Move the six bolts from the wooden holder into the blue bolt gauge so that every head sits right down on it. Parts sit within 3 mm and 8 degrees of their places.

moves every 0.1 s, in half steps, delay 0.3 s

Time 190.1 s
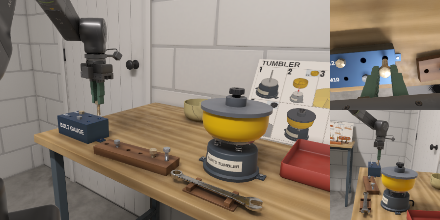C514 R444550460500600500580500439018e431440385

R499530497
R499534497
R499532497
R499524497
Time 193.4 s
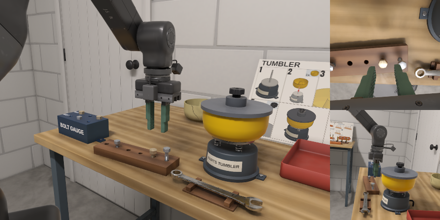C514 R499555408500600500586500449031e457428361

R502504497500500500500
hold
R498498499
R498502499
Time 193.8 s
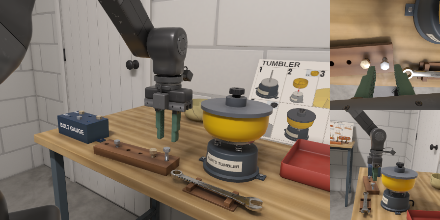C514 R502558404500600500586500450031e460429362

R498518496500502500500
R496536495
R497536498
R497524498
hold
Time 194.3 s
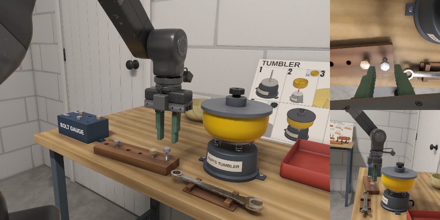C514 R502561404500600500586500449031e461431364

R499502497
hold
R498498499500500500469
R498498499
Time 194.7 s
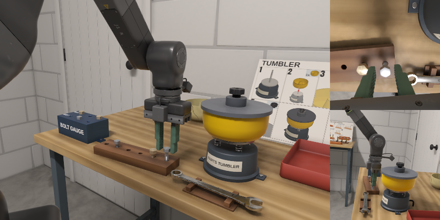C514 R502566404500600500586500449031e462432366

hold
hold
hold
hold
hold
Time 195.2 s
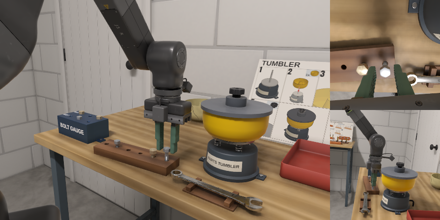C514 R502566404500600500586500449016e462432366

hold
R498472499
R497444501
R491420504
R479414513
R456428532500502500500
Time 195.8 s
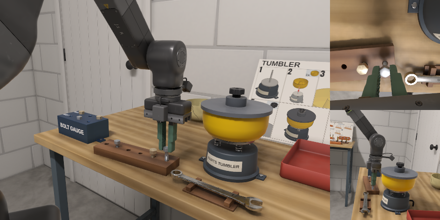C514 R502562404500600500586500449016e460430363

R433452549500504500500
R420476558500504500500
R417492561
R417500561500502500500
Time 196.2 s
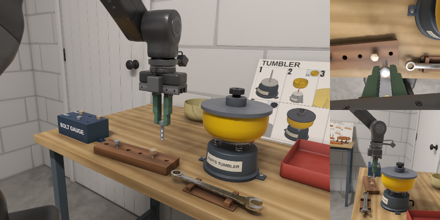C514 R495546409500600500585500448016e451424356

R416502562502504501500
R416500562502504501500
R416500562502504501500
R417500561500504500500
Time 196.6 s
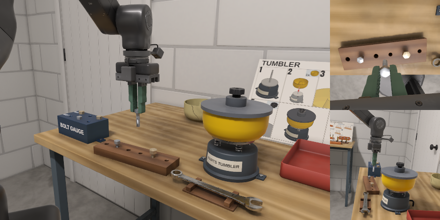C514 R477545422501600499584499446016e444426361

R417500561
R417500561502504501500
R417500561
R417500561501504503500
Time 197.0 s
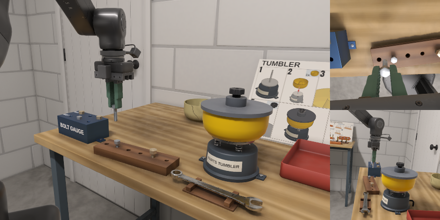C514 R459545436501600499582499443016e436429368

R417498561
R417498561500504500500
R418500559
R421504556502502501500
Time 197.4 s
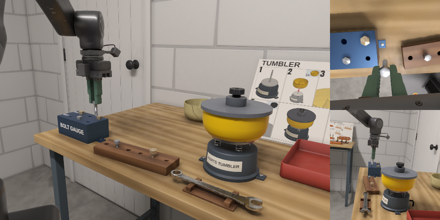C514 R441545449500600499581500441016e429434376

R429506551
R446512538
R465516524
R485510510
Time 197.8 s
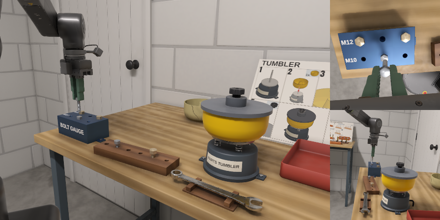C514 R424546462500600500580500440016e420440384

hold
hold
hold
hold
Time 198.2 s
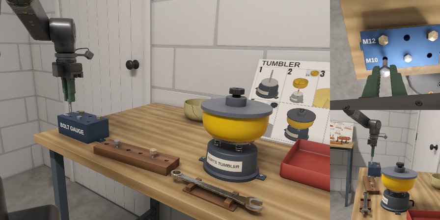C514 R417549467500600500580500440016e418443387

hold
hold
R502498497
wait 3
R498508499
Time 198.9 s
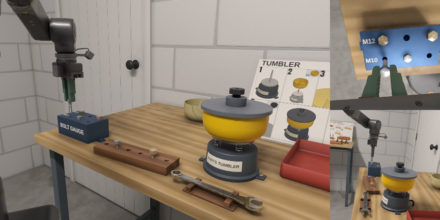C514 R418549467500600500580500440016e418443387

R498516499
R499518497
R499516497
R501522498
R501530498
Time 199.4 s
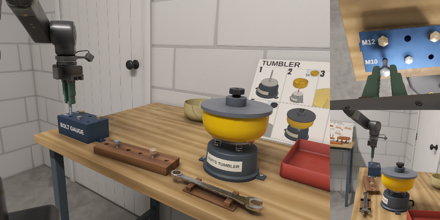C514 R418552467500600500580500440016e418444388

R501534498
R501532498
R501524498
R501516498
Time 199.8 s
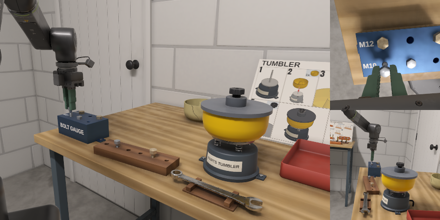C514 R418558467500600500580500440016e417447390

R501508498
hold
hold
R501500498500500500515
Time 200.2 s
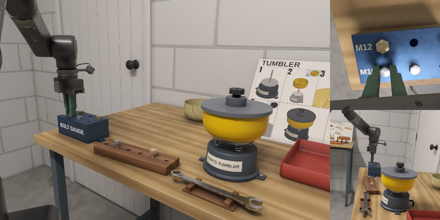C514 R418562467500600500580500440016e417449392

hold
hold
hold
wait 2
R503484495
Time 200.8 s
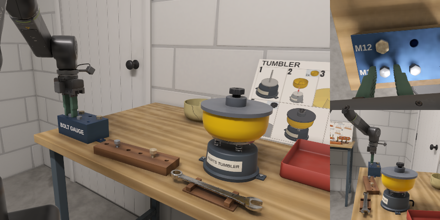C514 R418562467500600500580500440031e417449392

R511460488
R532450472500502500500
R557462452500506500500
R577482438500510500500
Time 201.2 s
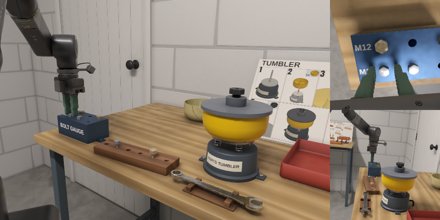C514 R419559466500600500580500440031e418447390

R585494433500512500500
R586498432501514498500
R583498432499516497500
R583498432498516499500
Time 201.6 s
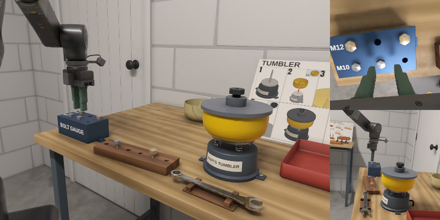C514 R434554455499600500576500435031e426438382

R583500432500514500500
R584500431500514500500
R583500432500514500500
R585500433498514499500
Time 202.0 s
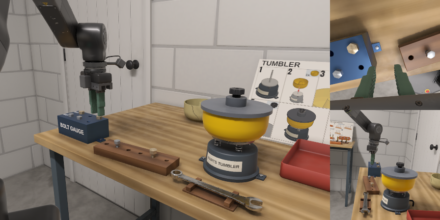C514 R452554440500600500568500427031e435432374

R583500432499516497500
R583500432501516498500
R583500432500514500500
R580508433498510499500
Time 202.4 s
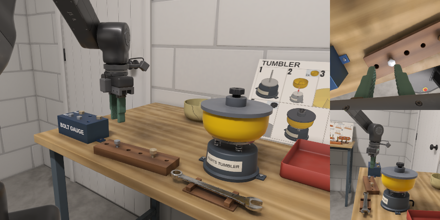C514 R471554426500600500559500419031e443429368

R574520439
R556530454
R532534472
R512528486
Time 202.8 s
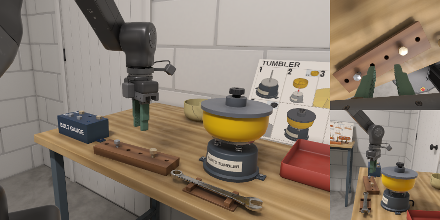C514 R488556412500600500553500415031e452428363

R503514495
hold
hold
hold
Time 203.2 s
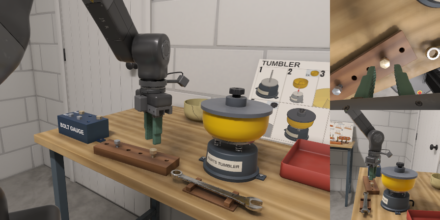C514 R493562409500600500553500415031e456430366

hold
R497498501
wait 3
R498518499502502501500
R498538499502504501500
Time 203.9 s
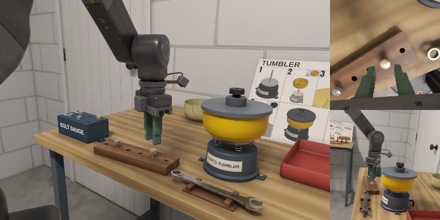C514 R493562409500600500553499415031e456430366

R498538499
R498524499
R499510497
hold
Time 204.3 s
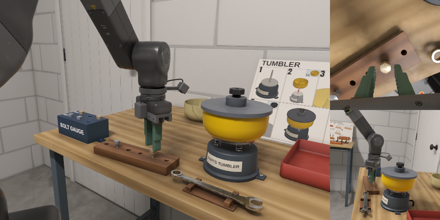C514 R493568409500600500552500414031e458433370

hold
R498498499500500500469
hold
hold
hold
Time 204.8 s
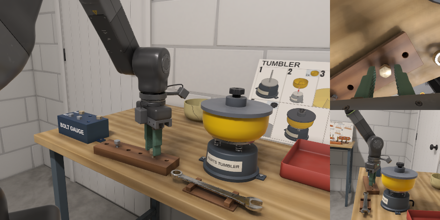C514 R493570409500600500552500414031e458434371

hold
hold
R499472497
R498444499
R491420504
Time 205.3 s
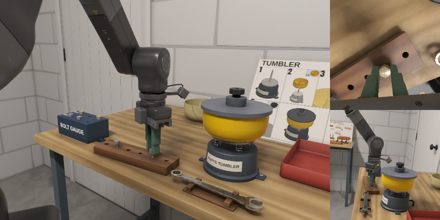C514 R493569409500600500552500414018e458434371

R481412517500496500500
R460428537500492500500
R442454557500488500500
R431478569500484500500
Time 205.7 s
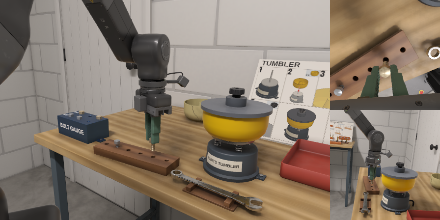C514 R492557410500600500552500415018e453427361

R426492573500484500500
R425500574500484500500
R425500574502486501500
R426500573502486501500
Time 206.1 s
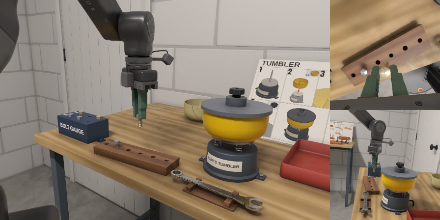C514 R479548423500600500560500420018e445427364

R427498571502484501500
R426500573502484501500
R426500573500486500500
R427500571500486500500
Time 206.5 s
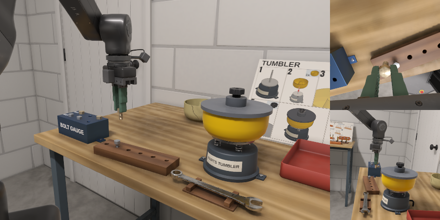C514 R463548439500600500569500427018e438431372

R429500572502486501500
R431502569502488501500
R436506563502492501500
R452512547
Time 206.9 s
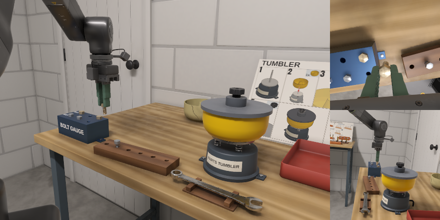C514 R447549455500600500576499435018e431438382

R471514527
R487508511
R495502501500500500500
hold
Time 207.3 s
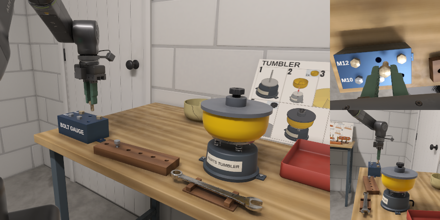C514 R435551467500600500579500439018e426444389

hold
hold
hold
R502498497
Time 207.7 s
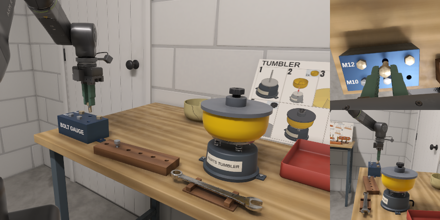C514 R434552468500600500579500439018e426445389

hold
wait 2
R499502497504500505500
R498508496506500510500
R500508496
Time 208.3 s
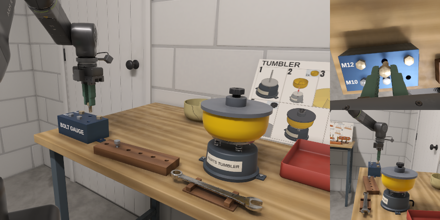C514 R434552468500600500579500439018e426445389

R499510497
R499512497
R499514497
R501520498
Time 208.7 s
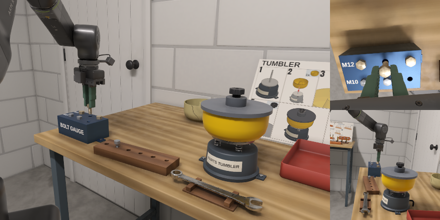C514 R434554468495600503579505439018e427445389

R501526498
R501526498
R499520497
hold
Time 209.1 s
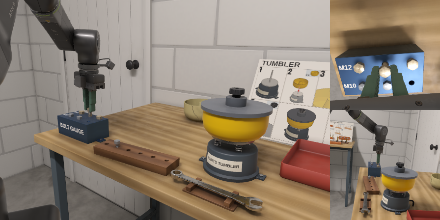C514 R434559468495600503579505439018e427447391

hold
R501498498
hold
hold
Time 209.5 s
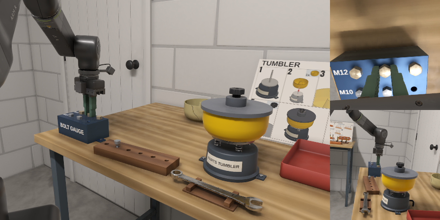C514 R434562468495600502579505439018e427448392

hold
R501498498500500500513
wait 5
R501486494
R505464487
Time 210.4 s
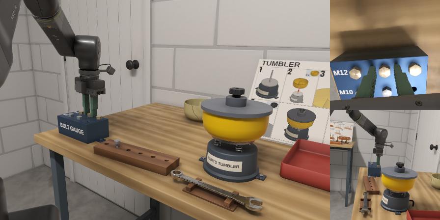C514 R434562468495600502579505439031e427448393

R520454470
R536464445499504497500
R551480428499506497500
R556492419499508497500
